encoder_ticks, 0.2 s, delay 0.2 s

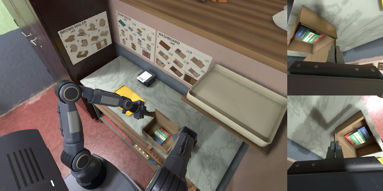R joints -34 32 -28 97 1 37 -46, 539 -115 962, 33 15 -93, -78 60 -18, 2. L joints 13 27 15 111 0 11 -59, 538 143 932, 52 -39 -76, 74 65 17, 2. Torso joints 485. Base. Camera 125 -199 1845, 44 41 -80, 69 -73 0
1665,2411,1729,3156,2057,2465,1522,2,2191,2357,2218,3312,2047,2175,1377,2,485,0,0,2048

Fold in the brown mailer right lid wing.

1566,2427,1639,3191,2076,2424,1734,0,1948,2346,1990,3387,2118,2030,1559,0,484,0,0,2048
